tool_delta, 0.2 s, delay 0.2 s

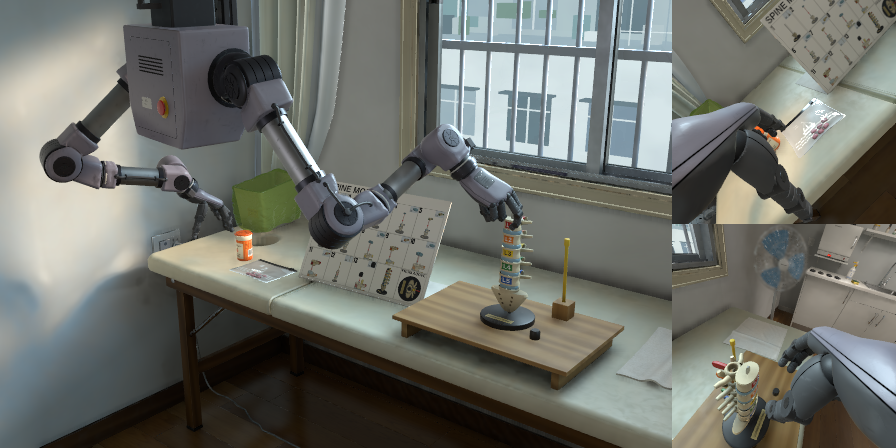R 366 545 1738, 25 93 28, 75 -1 -66, 51, tips 15 14 124, 23 79 125, 5 80 125, -11 40 66, -27 38 59. L -369 721 2219, 0 100 0, -80 0 -61, 96, tips 15 12 123, 26 -105 124, 5 -106 125, -16 -106 122, -40 -102 103. Base. Camera 866, 0 30 95, 100 1 0

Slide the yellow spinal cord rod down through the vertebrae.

R493500493500500500499t500500500i500500500m500500500r500500500l500500500 L500500500500500500500m500500500
